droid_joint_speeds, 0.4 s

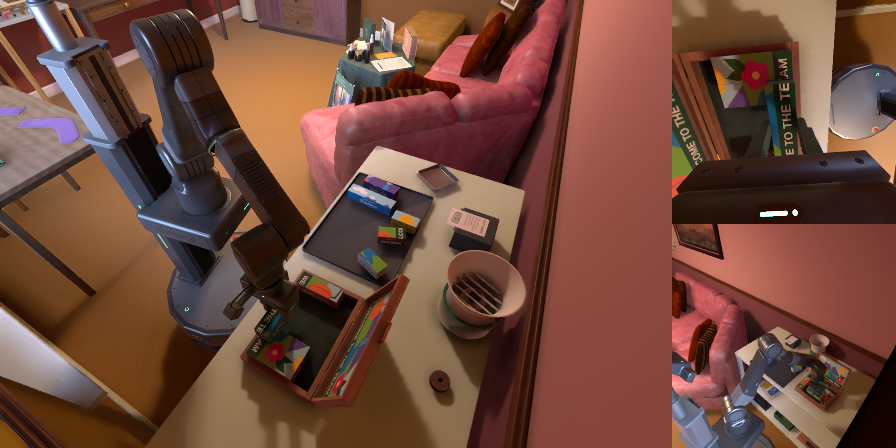R joints 29 41 82 0 58 71, 485 -308 94, 0 0 -100, -99 16 0, 37. Torso joints 364. Base. Camera 722 -572 768, -22 62 -76, 94 33 0

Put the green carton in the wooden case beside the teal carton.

[-0.01, -0.01, 0.02, 0.00, -0.01, 0.01, 0.67, 0.000, 0.000, 0.000, 0.000]
